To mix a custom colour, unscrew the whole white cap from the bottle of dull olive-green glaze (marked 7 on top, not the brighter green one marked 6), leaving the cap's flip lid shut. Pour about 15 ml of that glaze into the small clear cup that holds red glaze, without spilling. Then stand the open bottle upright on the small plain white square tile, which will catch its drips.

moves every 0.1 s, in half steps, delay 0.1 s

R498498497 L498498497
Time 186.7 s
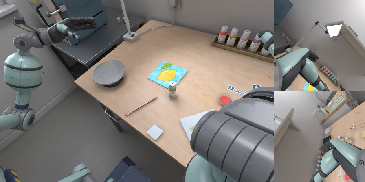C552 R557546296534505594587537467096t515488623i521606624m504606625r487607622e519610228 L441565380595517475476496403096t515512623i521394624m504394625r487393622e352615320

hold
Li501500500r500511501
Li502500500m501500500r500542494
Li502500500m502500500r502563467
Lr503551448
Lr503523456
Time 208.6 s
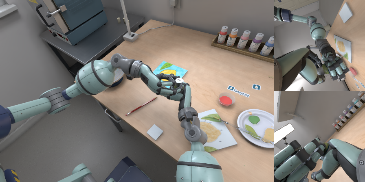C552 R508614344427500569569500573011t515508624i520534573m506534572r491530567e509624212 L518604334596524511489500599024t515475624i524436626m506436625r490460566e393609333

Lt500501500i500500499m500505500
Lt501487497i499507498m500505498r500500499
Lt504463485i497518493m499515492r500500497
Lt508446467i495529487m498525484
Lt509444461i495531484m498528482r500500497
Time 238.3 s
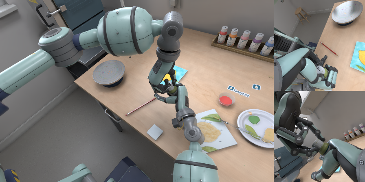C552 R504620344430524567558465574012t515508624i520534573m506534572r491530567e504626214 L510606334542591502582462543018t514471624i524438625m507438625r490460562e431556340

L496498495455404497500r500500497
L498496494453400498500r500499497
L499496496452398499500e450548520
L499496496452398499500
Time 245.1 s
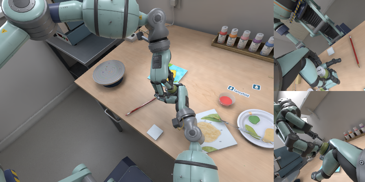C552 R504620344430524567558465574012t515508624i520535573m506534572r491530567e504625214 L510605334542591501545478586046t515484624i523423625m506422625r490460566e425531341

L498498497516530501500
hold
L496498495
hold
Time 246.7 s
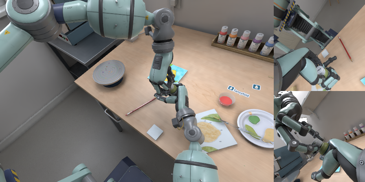C552 R504620344430524567558465574012t515508624i520535573m506534572r491530567e504625214 L510605334542591501559472576026t516475624i524436625m506433625r490460566e429531339

L498498497479454499500t499496500i500505500m500504500
L498498497469430499500t500496500i500500499m500504500
L498498497462412499500t500501500i500499499m500504500
L498498497456404498500m500504500
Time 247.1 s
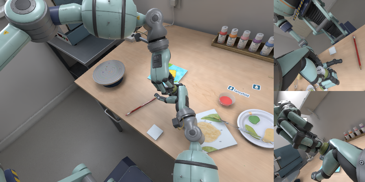C552 R504620344430524567558465574012t515508624i520534573m506534572r491530567e504625214 L511605334542591502517490598022t514474624i524436625m506437625r490460566e420534345

L498496497453400498500t502493498i499505499m500501499
L498496497450398497500t502483496i499509498m500504497r500500497
L498496497450398497500t503476493i498512497m500508496
L498498497453398498500t504477493m500509496r500500497
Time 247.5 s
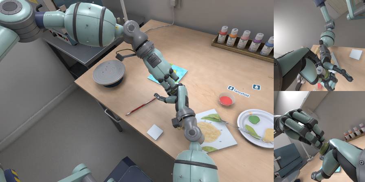C552 R504620344430524567558465574012t515508624i520534573m506534572r491530567e504625214 L511605335542591501447523581018t513472624i524438625m506439624r490460564e403536352

L499496496453398498500i498512496r500500497
L499496496453398498500
L499496496453398498500m499508497r500500497
L498498497453400498500t506478493r500500497e525498493
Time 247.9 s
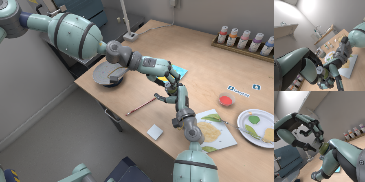C552 R504620344430524567558465574012t515508624i520534573m506534572r491530567e504626214 L511605335542591501412541523018t512472624i524439625m507439624r490460561e397531352

L498498497454398499500
L499498498453398501500r500499498
L498498497454402499500e562516486
L499500496463416501500
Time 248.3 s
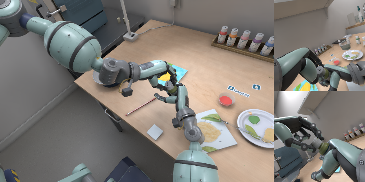C552 R504620344430524567558465574012t515508624i520534573m506534572r491530567e505626214 L510605335542591500430533437018t514472624i524439625m506440624r490459557e404531351

L499500496470430500500i497512496m500507497r500499499
L499498496477446500500e549514485
L499498496483462500500
L499492496493480500500r499499499
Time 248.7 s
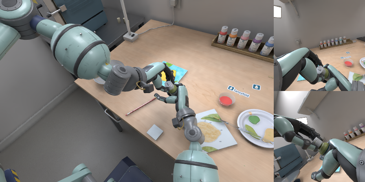C552 R505620344430524567558465574012t515508624i520534573m506534572r491530567e504625214 L510605335542591501462519410018t515472624i524438625m506440624r490458557e413532348

L496492495
L498492497500500500500
hold
hold
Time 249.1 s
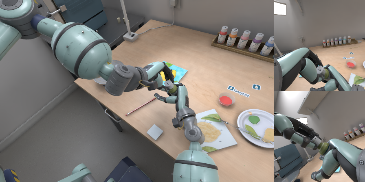C552 R504620344430524567558465574012t515508624i520534573m506534572r491530567e504625214 L510604335542591501464518408018t515472624i524438625m506440624r489457556e413532348

L495490496
L490480497
L488472497
L485472496t502478493i498514495m500506497
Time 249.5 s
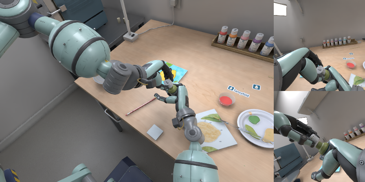C552 R504620344430524567558465574012t515508624i520534573m506534572r491530567e504625214 L509601335542591501464518408018t515472624i524438625m506440624r489457556e411530348

L488482497
hold
L499498498
hold
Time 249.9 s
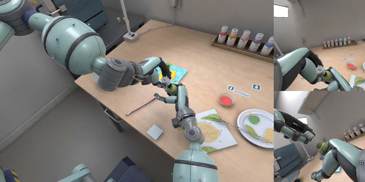C552 R504620344430524567558465574012t515508624i520534573m506534572r491530567e504625214 L507599335542591501464518408018t514471624i524438625m506439624r489457556e410529348

R500496497498502501500 L499498498500502500500e506502498
R512500496496504508500 L497496502502512503500
R527502492491506514500 L498492507506524508500
R540506490486508521500 L498492511508532511500
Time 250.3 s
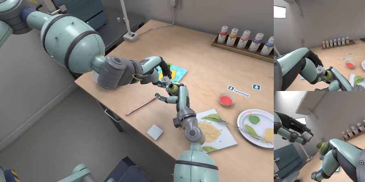C552 R507620344430522568562471573012t515508624i520534573m506534572r491530567e506625213 L507598336540592499456518412018t514471624i524438625m506439624r489457556e408527348

R547506492485510526500 L501494512508536511500
R551508491483512528500 L506502511507536512500e493494500
R550506490482512529500 L508512511507536512500e503496498
R549506488482512529500e536476505 L512520513508536511500e513504498
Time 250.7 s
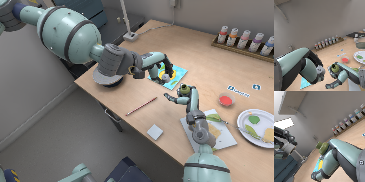C552 R518623342432517571571493570012t515508624i520534573m506534572r491530567e513621210 L508599339530595495433518428018t513471624i524438625m506439624r489457556e404524349

R548508491482512529500 L515528514508536511500e522508496
R550508490482512529500 L517532512507536512500
R548508491480512530500 L516532511507536512500e532514493
R550508490481512532500 L516532511507536512500e535528496
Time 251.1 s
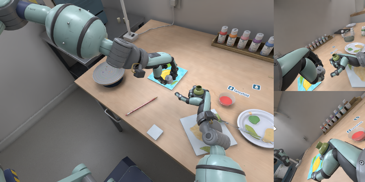C552 R528625341434513574575515564012t515508624i520534573m506534572r491530567e517618209 L511605342521598494417515446018t513471624i524438625m506439624r489457556e406524348

R548506491483512530500 L516532511507536512500e536536498
R550506490482512529500 L516532511508538511500e534542499
R547510489482512529500 L516538508508536511500e533554500
R546508491482512526500 L517554510508536511500e542572499
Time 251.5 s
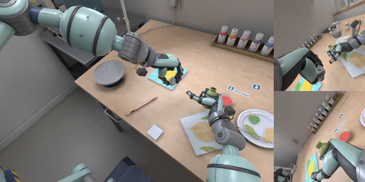C552 R540627340439509579575540553012t515508624i520534573m506534572r491530567e521616209 L515612345511599495405509471018t513471624i524438625m506439624r489457556e410529348

R540506493485510524500 L519574508508536511500
R532504493487508520500 L519592505509532508500
R525502493489506516500 L517598502508528507500t505479493i497515494m500506498
R518500494491504512500 L510584500505518506500
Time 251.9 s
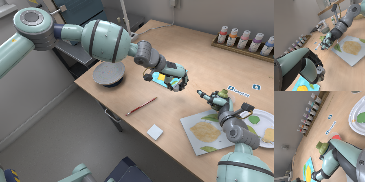C552 R549629339443508582569558542012t515508624i520534573m506534572r491530567e524613211 L520631348502600499400502497018t514471624i524438625m506439624r489457556e419548347

R514500495494504509500 L503568498502510503500
L499546496503506500500e522558483
R500496497498502501500 L496534495e521544484
L496522495
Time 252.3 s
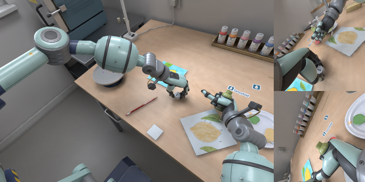C552 R551629339445508583567563539012t515508624i520534573m506534572r491530567e525612212 L521643348500600500400500503018t515471624i524438625m506439624r489457556e422557345

L496516495
R496498498
L495510494
hold
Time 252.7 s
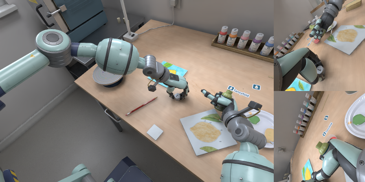C552 R551629338445508583568562539012t515508624i520534573m506534572r491530567e525611212 L521644348500600500400500503018t515472624i524438625m506440624r489457556e422558345

hold
hold
hold
Lt502478493m500504499
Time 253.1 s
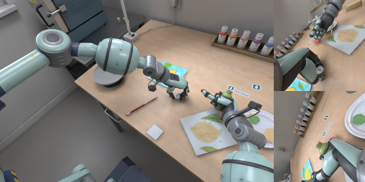C552 R551629338445508583568562539012t515508624i520534573m506534572r491530567e525612212 L521644348500600500400500503018t515472624i524438625m506440624r489457556e422558345

R500500500
hold
hold
hold
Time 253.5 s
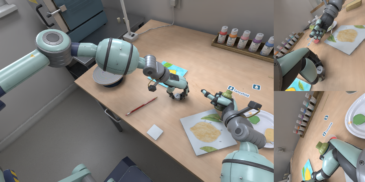C552 R551629339445508583568562539012t515508624i520534573m506534572r491530567e525611212 L521644348500600500400500503018t515472624i524438625m506439625r489457556e422558345

L495504494t501489497i499508498m500503499
L495500494t500501500i500501500m500501500
Li500499500m500499500
L495498494
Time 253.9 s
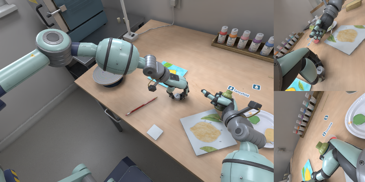C552 R551630339445508583568563539012t515508624i520534573m506534572r491530567e525612212 L521644348500600500400500503020t514474624i524438625m506439625r489457556e422558345

L494496495t501500500i500498500m500498500
L495492494t501501500m500498500
L496470495t500505500i500495500m500494500
L498446497502498499500t500508500i499491500m500489500r500502505
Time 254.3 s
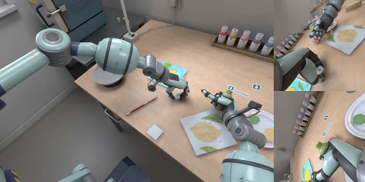C552 R551630339445508583568563539012t515508624i520534573m506534572r491530567e525612212 L521643348500600500400500503023t515475624i524436625m506437625r489457556e422558345

L501432504501496492500t500509500i499489500m500488500r501503506
L506434511504492485500t501508500i500490500m500490500r501502507
L510458520505488476500t500504500i500494500m500494500r500500505
L514484525504486472500r500500504
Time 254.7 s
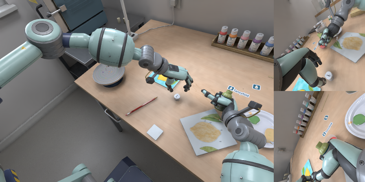C552 R551630339445508583568562539012t515508624i520534573m506534572r491530567e525611212 L523631350508600501400508499046t515484624i524423625m506423625r490460563e419551347

L511502522503486470500e494542502
L512504519504486472500e482570503
L512504519504484469500e478596501
L515504524505484466500e483608490
